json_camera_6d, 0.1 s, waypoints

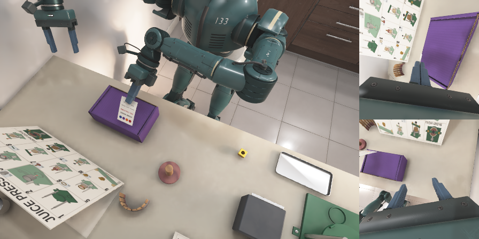R -397 -244 708, -2 83 55, -100 -3 1, 66. L -163 -66 677, -48 79 37, 29 -26 92, 0. Base. Camera 1604, 2 -44 -90
{"right": {"position": [-0.397, -0.244, 0.708], "rotation": [-0.023, 0.554, -0.832, -1.000, -0.026, 0.010], "gripper": 0.066}, "left": {"position": [-0.163, -0.066, 0.677], "rotation": [-0.830, -0.548, 0.102, 0.287, -0.262, 0.921], "gripper": 0.000}, "base": [0.000, 0.000, 0.000]}

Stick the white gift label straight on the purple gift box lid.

{"right": {"position": [-0.396, -0.244, 0.707], "rotation": [-0.026, 0.556, -0.831, -1.000, -0.029, 0.012], "gripper": 0.066}, "left": {"position": [-0.197, -0.088, 0.686], "rotation": [-0.827, -0.553, 0.100, 0.286, -0.260, 0.922], "gripper": 0.000}, "base": [0.000, -0.001, 0.000]}
